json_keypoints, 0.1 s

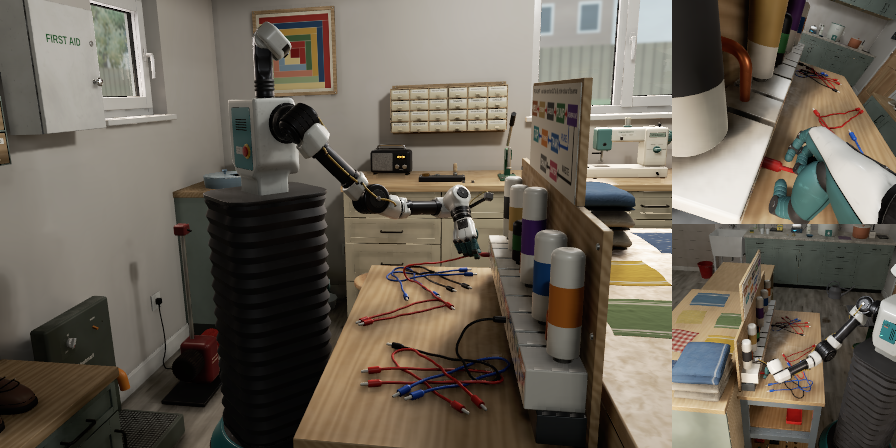R 481 -482 69, 21 -27 -94, -78 -63 1, 15, tips 17 26 107, 17 68 108, 6 43 73, -10 40 65, -22 40 57. Base. Camera -852 -1683 593, 53 82 -22, 83 -55 -4
{"arm": {"points": [456.0, -449.3, 181.5, 494.9, -470.9, 68.7, 467.8, -492.9, 69.0], "thumb": [17.3, 26.0, 106.8], "index": [17.3, 68.4, 107.7], "middle": [6.4, 43.5, 72.8], "ring": [-9.9, 39.9, 64.8], "little": [-21.9, 39.6, 57.4]}, "base": [0.0, 0.0, 0.000]}

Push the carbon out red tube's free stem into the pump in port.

{"arm": {"points": [455.9, -449.4, 181.2, 494.0, -471.5, 68.4, 468.4, -492.3, 68.6], "thumb": [17.3, 27.3, 106.6], "index": [17.3, 66.4, 107.7], "middle": [6.4, 43.2, 74.2], "ring": [-9.9, 39.9, 66.4], "little": [-20.7, 39.5, 59.1]}, "base": [0.1, 0.0, 0.000]}
